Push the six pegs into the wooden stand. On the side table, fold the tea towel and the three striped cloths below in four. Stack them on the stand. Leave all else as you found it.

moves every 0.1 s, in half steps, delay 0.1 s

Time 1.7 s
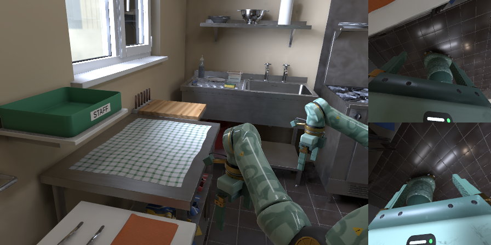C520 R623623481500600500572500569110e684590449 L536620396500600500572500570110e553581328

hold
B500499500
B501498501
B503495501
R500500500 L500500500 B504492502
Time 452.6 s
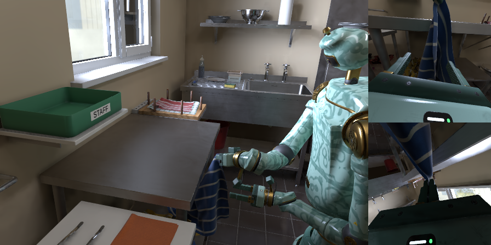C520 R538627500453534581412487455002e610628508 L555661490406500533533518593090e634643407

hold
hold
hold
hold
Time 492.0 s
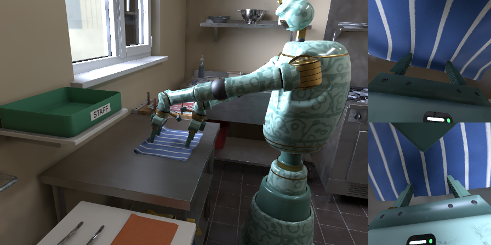C520 R509635550472596507524500597084e573576599 L466635560472596508475500403085e540559518

R501506499 L501506501
hold
R503504500500502500500
hold
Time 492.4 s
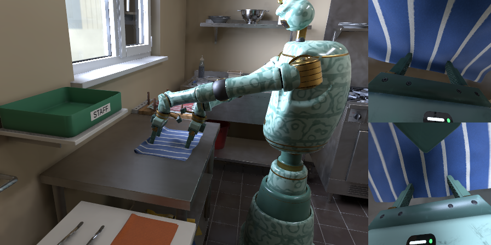C520 R509635550472596507524500597084e574576598 L467636560471596507475500403085e541561520

hold
R500504500
hold
Le502496513
hold
L500504500
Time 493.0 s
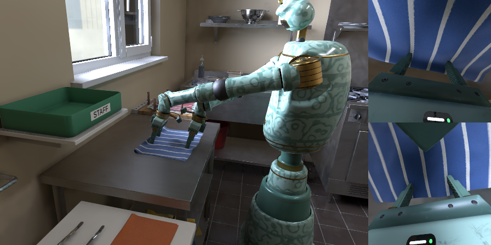C520 R509635550472596508525500597084e574576598 L467636560471596507475500403085e541560521

hold
R500506500 L501506499
R500506500499500499492 L501506499500500500492
hold
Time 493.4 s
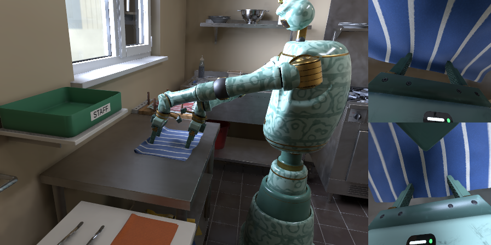C520 R509635550472596508525500597084e574576598 L467636560471595507475500403085e542560522

L500506500501500499492
R500506500500500500492
L501506499500500500492
R500506500500500500492
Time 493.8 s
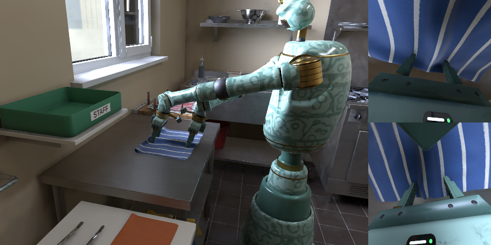C520 R509635550472596508525500597069e574576598 L467636560471595507475500403061e542560523

L501506499501500499492
R501506501499500499492
L500506500499500499492
R500506503500500500492 Le506502508
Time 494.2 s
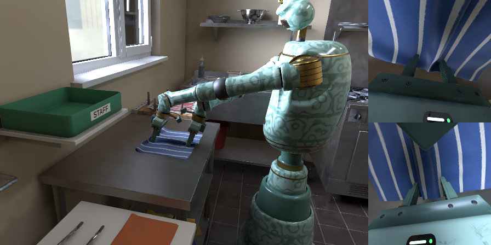C520 R509635550472596507524500597053e574576598 L466636559471595507476500403045e542560522

L501506501500500500492e496498493
R500506500500500500492 Le498500493
R500506500 L501506499501500499492
R500506500499500499492
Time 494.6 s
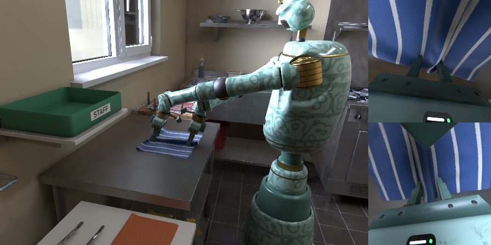C520 R509635550471595507524500597037e574576598 L466636560471595507475500403030e542560523

L503506500500500500492
R500506500500502500492
L501506499500500500492
R501506501500500500492
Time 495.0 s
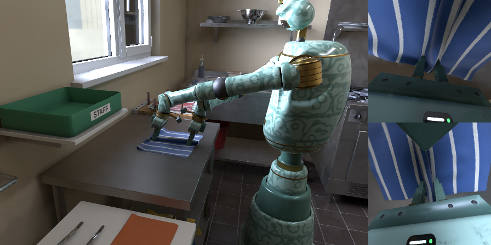C520 R509635550471595507525500597022e574576598 L466636560471595507475500403022e541559521

L501506499500500497494
R500506503499500499494
L500506500500500500497
R501506501501500499497
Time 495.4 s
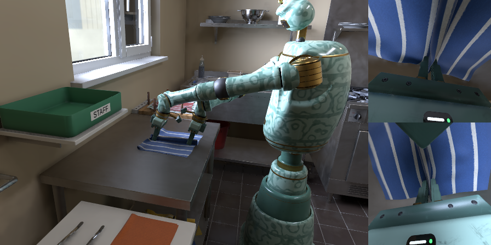C520 R509635550471596507525501597009e574577599 L467636560472596507476500403005e542560523

R500506500 L501506499500500500497
R500506500501500499497
hold
hold
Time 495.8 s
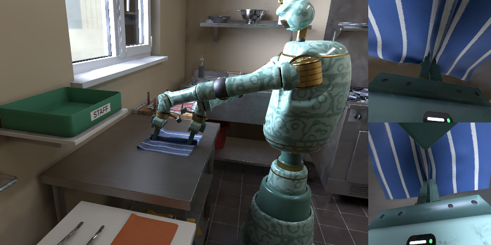C520 R509635550471595508525500597004e574576598 L467636560471596507475500403004e542560522

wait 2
R501492501 L501492499
R501476501 L501476499
R500458500 L500456497
R503446500 L504444498
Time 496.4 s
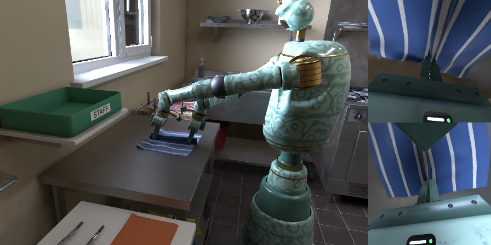C520 R509632550472596507525500597004e573576599 L466633560471596507475500403004e539557518

R506440500499500501500e486480514 L507438498499500499500
R504440498497500500500 L506438497497500500500
R506442497496500499500 L506440494494500500500
R510442493494500500500 L510442493493500502500e493450482
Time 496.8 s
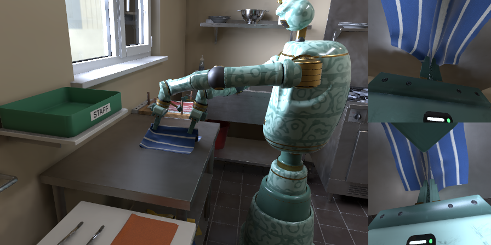C520 R510619549471596506525501597004e571572602 L467620559471595506475499403004e535547511

R513442490493500502500 L515442490493500502500e492446479
R515444487492500503500 L518442487490500502500
R518446484490500502500 L519444483490500502500
R522448480490500502500 L522446480489500500500
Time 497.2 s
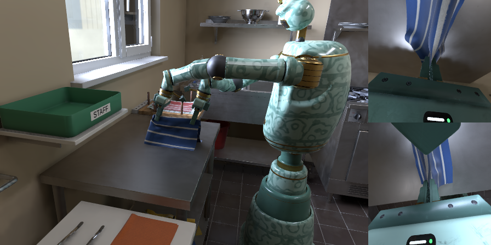C520 R513607547469595500524508597004e570570605 L470608557469595500475492403004e534536506

R526454473487500502500 L526452473487500502500
R529458467485500505500 L530458465483500503500
R530464463485500505500 L532464461483500503500
R533470460483500503500e500500497 L533468457483498503500e508452477
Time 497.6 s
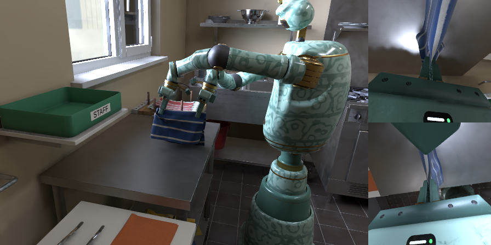C520 R517598542467594492524516596004e569569606 L475599552467594493475484404004e534526500

R536478457482500502500e506510497 L537478455480498503500
R537486458480500503500 L539486457477500503500
R536494462478500506500 L537494461476500505500e505480491
R533500468478500506500 L533500468476500505500e501496496
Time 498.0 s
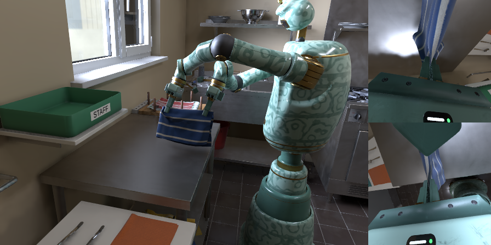C520 R526593531464591478524531592004e570571605 L483594542464591478476469408004e536517495

R528506477480500503500 L526504475480500503500e497508500
R519506485486500503500 L518504481486498503500e499506499
R511502491 L510504490
R504500496497500500500 L506502497496500502500
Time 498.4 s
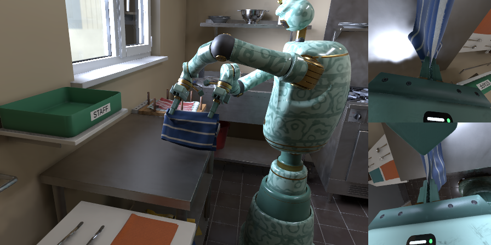C520 R530594527461586467522543587004e573577607 L488595537461586468478457412004e536517494

L503500500
hold
hold
hold
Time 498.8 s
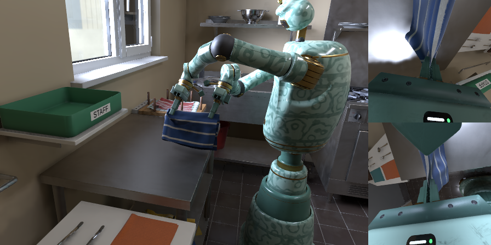C520 R531594527461586467523544587004e574578607 L488595537461586467478456413004e536517495

hold
R503498500
hold
hold
hold
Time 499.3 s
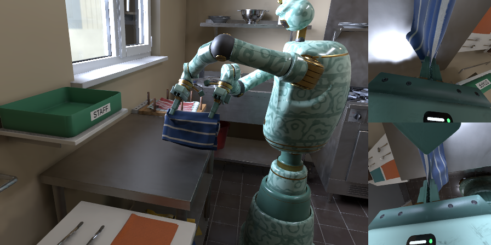C520 R531594527461586467523544587004e573578607 L488595537461586467478456413004e536517495

hold
hold
hold
hold
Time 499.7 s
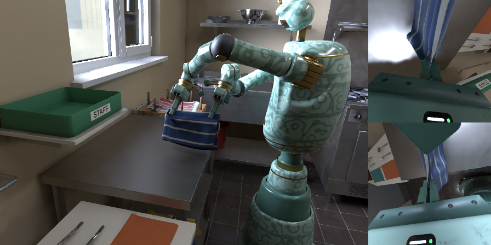C520 R531594527461586467523544587004e573578607 L488595537461586467478456413004e536517495

hold
hold
R501502499494500503500 L500502497494500500500
R501504496489500503500 L498504496489500503500
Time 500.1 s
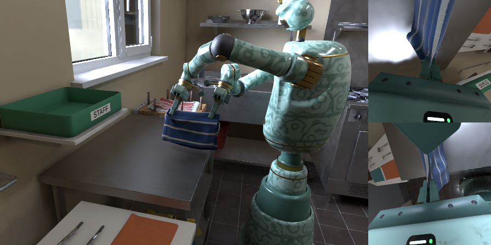C520 R531594527461586467522544587004e573578607 L488595537461586467478456413004e536517495

R500506494482500505500 L500506494482500505500e498512523
R498506493478500506500 L498506493479500505500e493522524
R498508490478500506500 L498508493478500506500
R498508490478500506500 L500508492478500506500e499520530
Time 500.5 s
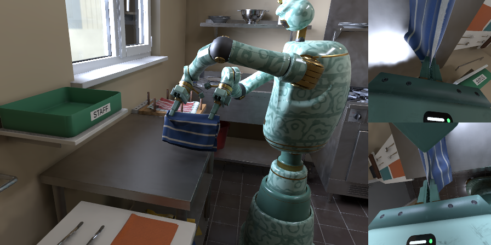C520 R530596525459580457521554581004e577583610 L488597536459580457479446419004e535520499

R500506494482500505500 L498504493482500505500e498522520
R500502497489498503500 L500504497489500503500
R500500497493500502500 L500502497494500503500
R501500499497500500500
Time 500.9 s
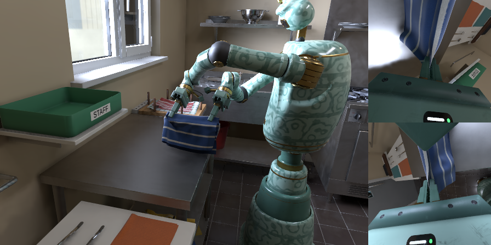C520 R530597524456573447519565574004e581588613 L487598534456573447481435426004e535523504

hold
hold
hold
hold
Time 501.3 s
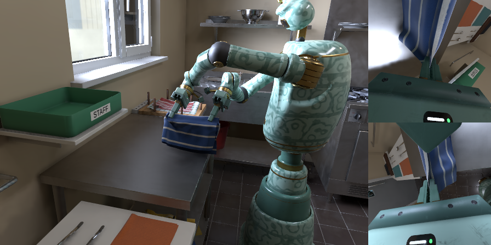C520 R530597524456572446519566573004e581588613 L487598534456572447481434427004e535524504

hold
hold
hold
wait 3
R504506510 L504504510
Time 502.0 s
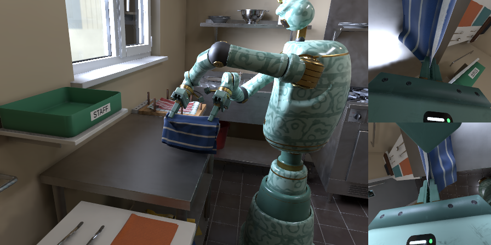C520 R530597524456572446519566573004e581588613 L487598534456572447481435427004e535523504

R506514520499500501500 L506512520497500500500
R508520530497500500500 L508520530
R509526537497500500500 L509526537497500500500
R511530538 L511530538
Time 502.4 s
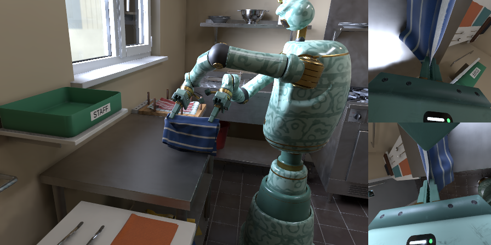C520 R531600528456572446519566573004e583590617 L488601538456572446482434427004e535526508

R511530535 L511530535
R509528531 L509528531
R508526527 L508524527
R508520521 L506520522
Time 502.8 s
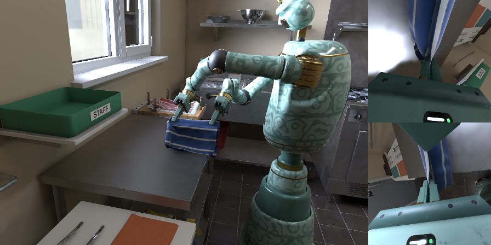C520 R533607535456571445518567572004e589594625 L490608546456571445482433428004e536532516

R505514515 L505514515
R502508507 L503506508
R501502501
hold
